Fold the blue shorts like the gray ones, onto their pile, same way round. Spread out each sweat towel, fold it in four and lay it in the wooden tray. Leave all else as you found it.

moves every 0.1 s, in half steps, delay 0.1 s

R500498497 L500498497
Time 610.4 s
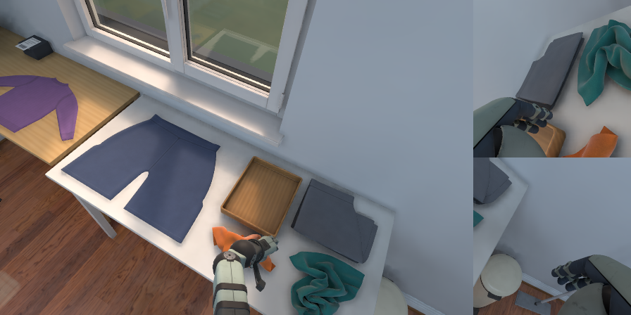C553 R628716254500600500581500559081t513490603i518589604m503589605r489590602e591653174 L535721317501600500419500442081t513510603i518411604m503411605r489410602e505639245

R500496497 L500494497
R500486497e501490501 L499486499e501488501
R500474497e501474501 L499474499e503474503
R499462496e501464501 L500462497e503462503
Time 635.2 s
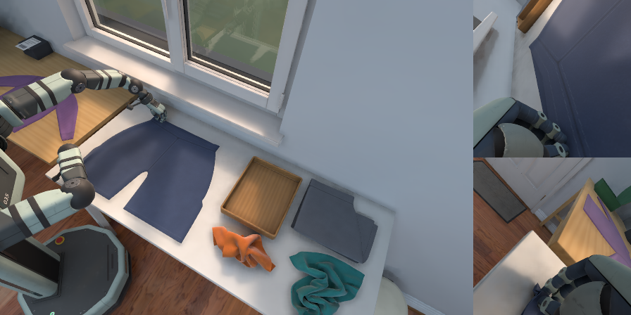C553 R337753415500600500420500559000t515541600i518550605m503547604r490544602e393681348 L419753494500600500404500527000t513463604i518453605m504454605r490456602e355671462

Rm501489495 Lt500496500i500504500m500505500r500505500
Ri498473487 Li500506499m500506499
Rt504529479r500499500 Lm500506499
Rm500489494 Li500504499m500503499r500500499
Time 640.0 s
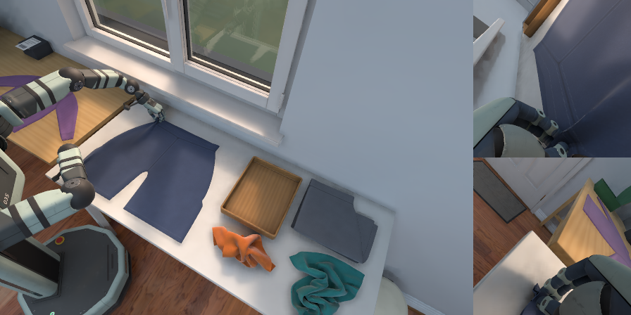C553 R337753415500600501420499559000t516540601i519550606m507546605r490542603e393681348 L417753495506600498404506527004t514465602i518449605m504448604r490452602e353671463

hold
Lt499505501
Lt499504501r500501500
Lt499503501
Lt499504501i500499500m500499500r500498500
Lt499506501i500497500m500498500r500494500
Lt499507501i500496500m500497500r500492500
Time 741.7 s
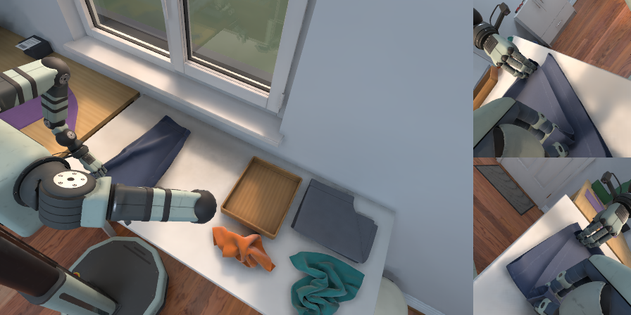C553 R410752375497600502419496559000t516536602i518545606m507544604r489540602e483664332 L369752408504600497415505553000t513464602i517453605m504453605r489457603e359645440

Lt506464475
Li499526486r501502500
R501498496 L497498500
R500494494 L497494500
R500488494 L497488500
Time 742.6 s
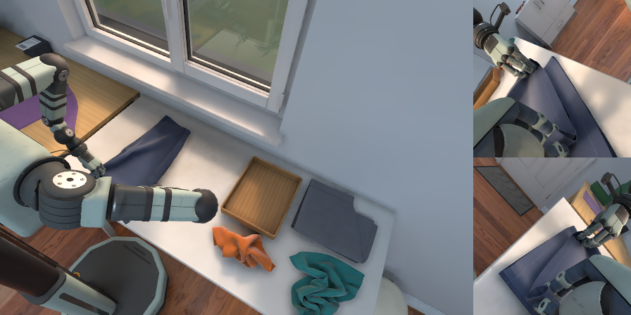C553 R410748374497600502419496559000t516536602i519545606m507544605r489540602e484662331 L369748407505600497415505553000t513463603i517453605m501454605r489458603e359642440

R494482494 L492482500
R493486493 L492486500
R493490493 L492490500
R490494493501500501500 L490494501499500499500
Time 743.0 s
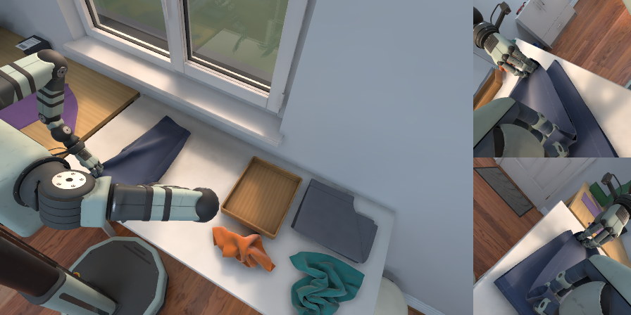C553 R408744374497600502419496559000t516536602i519545606m507544605r489540602e485661331 L368745407504600497416505553000t513463603i517453605m501454605r489458603e359638440

R490498493503504503500 L490496501497502497500
R489500492504506504500 L487500501497506494500
R489500492506506506500 L484500501496508493500
R486502492506508508500 L482502501496508493500
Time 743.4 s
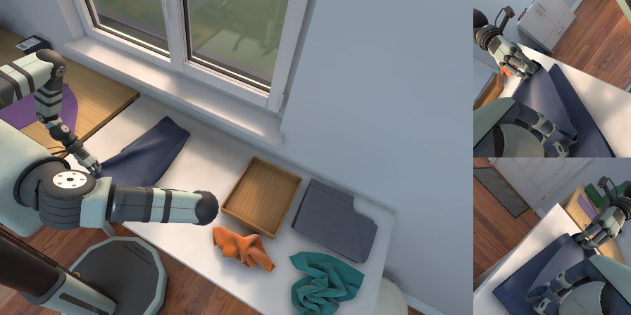C553 R406744373494600505421492561000t516536602i519545606m507544605r489540602e485662330 L366744407508600495417509556000t513463603i517452606m501454605r489458603e357639441

R483504492506508508500 L482502501496508493500
R483504492506506506500 L482504501496508496500
R484504490506506506500 L483504503496506496500
R486504492504506504500 L484504501497506494500
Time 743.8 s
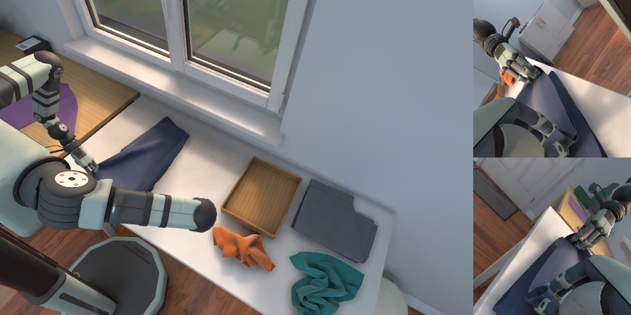C553 R402745372489599509424486564000t516536602i519545606m507544605r489540603e484665326 L363745408511599491421514560000t513463603i517452606m501454605r489458603e354641442

R490504493503504503500 L487504501499504496500
R492504494 L490502501499502499500
hold
hold
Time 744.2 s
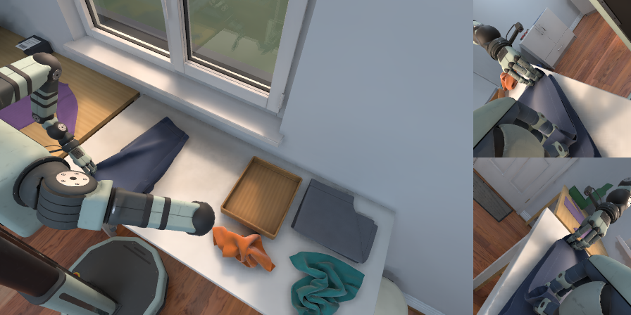C553 R400745371487599511426483565000t516536602i519545606m507544605r489540603e483668325 L361746408514598489423517562000t513463603i517452606m501454605r489458603e351643443

hold
hold
R500502497499502499500e499504493 L497504500501500501500
R500506497497502497500 L497508500504500504500
R500512497494502494500 L499512499507502507500
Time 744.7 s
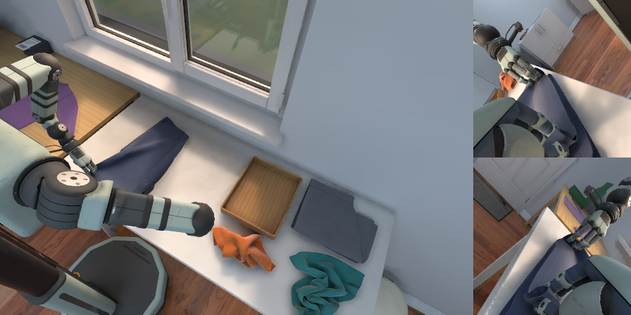C553 R400746371488599511427484566000t516536602i519545606m507544605r489540603e482668324 L361746408513599489423517562000t513463603i517452606m501454605r489458603e351644443

R500516497493502490500 L499514499508502508500
R500516497492502489500 L499516499508502508500
R500514497490500490500t503534477i497474486 L499514499510504510500t506465476
R501510499492500492500t502527484i497479489m497491495r500501500 L497510500508502508500t505472484i499521490m503510495r500499500
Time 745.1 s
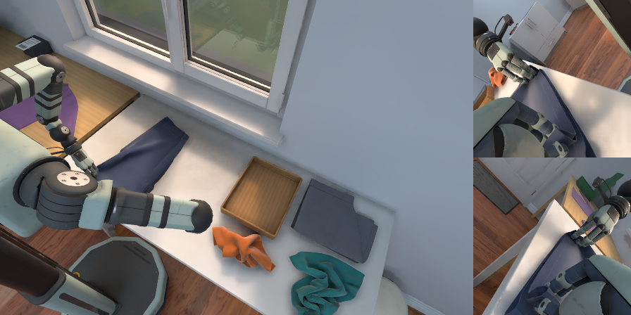C553 R400749371494600506427491567000t516536602i519545606m507544605r489540603e481670327 L362750408507600495424509564000t513463603i517452606m501454605r489459603e355644442

R501506496496502493500t499510496i498492496m497497498r500505500 L497506503504502507500t502490496i500510496m503504498r500496500
R503504494t497493502i499504499m498505500r500511500 L494502503t500507501i500498499m502497500r501493499
R503502492499500499500t497495502i500501499m499502500r500506499 L493502504503500503500t499505502i500501500m502500500
R507502490t498491502i500503499m500505500r500507500 L492502506t499509502i500497500m501497500r500493500
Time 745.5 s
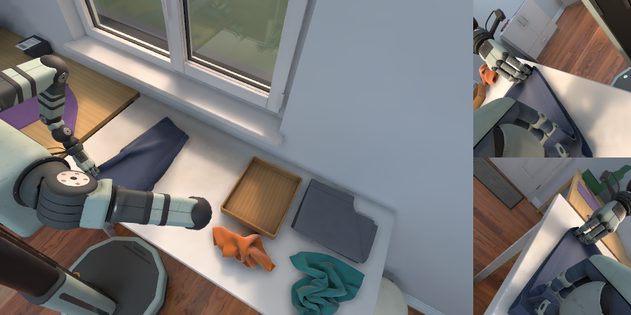C553 R401750371497600503427496568002t514534603i517549606m504548605r489547602e480670330 L361751408503600497425504566003t513466603i518451605m503451605r490454602e358643440

R507500490t498494501m500503500r500502500 L490500507i500499500m501498500r500496500
R507500490t499492500i500505499m500505500r500505500 L489500508t500508500i500495499m501494500r500495500
R508500489t500493500i500507500m500507500r500507500 L489500508t500508500i500493500m500493500r500493500
R513500484t501492500i500509500m500509500r500510500 L484498510t500508500i500491500m500492500r500491500
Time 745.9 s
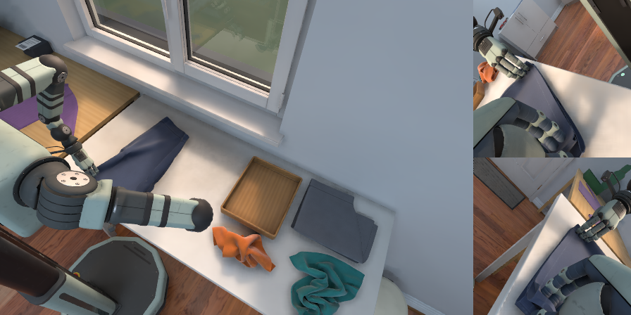C553 R402751369497600503427496568014t512526605i518552605m503552605r489551602e481669328 L359751410502600498424503565014t512474605i518448605m504447605r490448602e357643441

R516498482 L482498513
R518498479 L479498516
R523500477 L476500518i500499500
R520500480 L477500517
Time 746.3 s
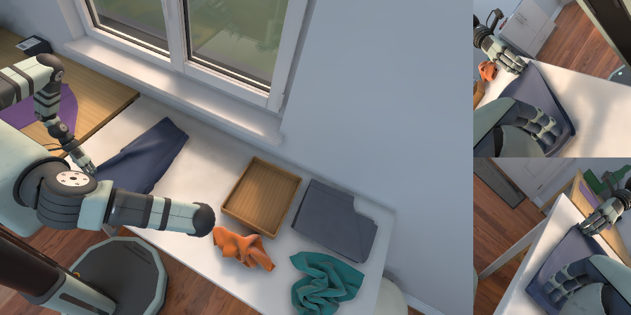C553 R406751365497600503427496568028t513519605i518560605m503560605r489560602e483667324 L355751414502600498424503565028t512481605i518440605m504440606r490440602e354643442

R517498483t500501500i500499500m500498500r500499500 L479500516
R514498486 L483498514
R508498492t500502500m500499500r500498500 L490496513t501499500i500501500m500501500r500501500
R507492496t500501500r500497500 L493490510
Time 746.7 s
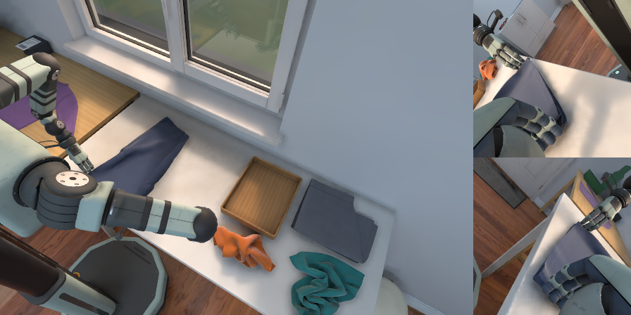C553 R410750362497600503427496568027t513520605i518559605m504559605r489560602e484664319 L351751417502600498424503565028t512481605i518440605m504440605r490440602e351644443

R507486499t500508499i500498500m500499500r500495500 L494486508i500502500m500502500r500502500
R507482501t500501500i500500501m500499500r500499500 L494482508i500501500m500501500e501486501
R507478501t500503500i500497500m500496500r500497500 L494478508t500498500i500501500m500501500e506484500
R508472506i500496500m500496500 L494472506i500501500
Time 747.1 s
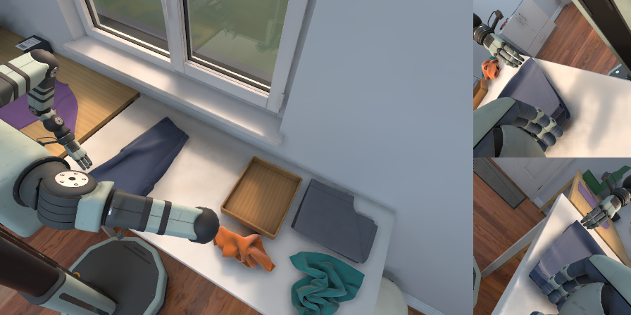C553 R412747362497600503427496568022t513524604i518559605m504558605r489556602e486662318 L350748420502600498424503565026t513480605i518442605m504442605r490442602e350641444

R507470507t500509498i500495499m500498500r500497500e507482490 L497470506r500501500
R507470507t499500500i500499500 L499470504i500501500m500501500
R506472506t500501500i500497500m500497500 L499472504
R506478506t500504499i500497500m500498500 L499476501
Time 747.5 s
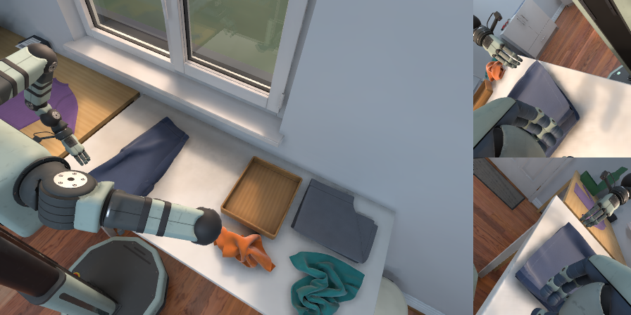C553 R414741364497600503427496568015t513527604i517555605m504555605r489554602e487658316 L350742421502600498424503565023t513478605i518443605m504442605r490443602e351636444

R501484504t500499500i500500501m500499500 L500482503
R500490503t500502500i500499500m500499500
Rt501510497i500493498m500496499
Rt500499501i500499500m500499501
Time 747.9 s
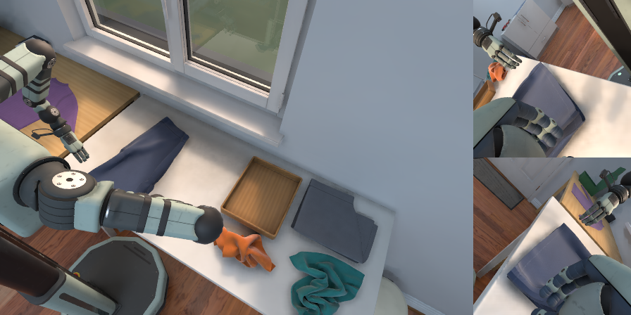C553 R414738365497600503427496568013t513528604i518553605m504553605r489553602e488656316 L350739422502600498424503565023t513478605i518443605m504443605r490443602e351632444

Rt500497501
R497500500t499492502i500505501m500503501r500501500
R493498513500506500500t500495501 L499496499500498500500
R489494528500510500500t500498500i500501500m500501499r501500500 L499494501500494500500t500501500i500499500m500499500r500499500
